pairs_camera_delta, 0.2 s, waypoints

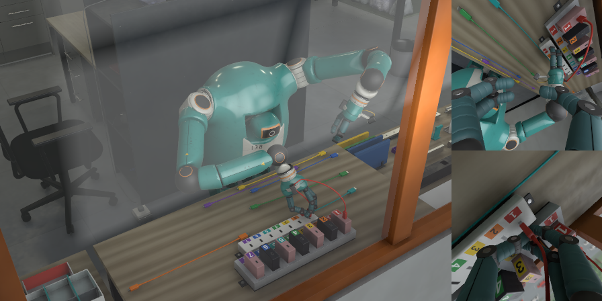R 280 211 1777, 48 83 28, 87 -42 -23, 0, tips 0 -4 140, 12 12 146, -12 -7 141. L 365 -43 1759, -41 77 50, -24 44 -87, 36, tips 0 27 129, 12 -26 130, -12 -26 131. Base. Camera 1233, -4 -83 -55

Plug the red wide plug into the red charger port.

R: position x=+0 y=+3 z=+2 rotation rx=+0.1 ry=-0.1 rz=+0.1 thumb thumb_x=+0 thumb_y=+27 thumb_z=-19 index index_x=+0 index_y=-29 index_z=-16 middle middle_x=+0 middle_y=-17 middle_z=-13 | L: position x=+0 y=+0 z=+0 thumb thumb_x=+0 thumb_y=+1 thumb_z=+1 index index_x=+0 index_y=+0 index_z=+0 middle middle_x=+0 middle_y=+0 middle_z=+0 | base forward=+0 left=+0 turn_left=+0.0
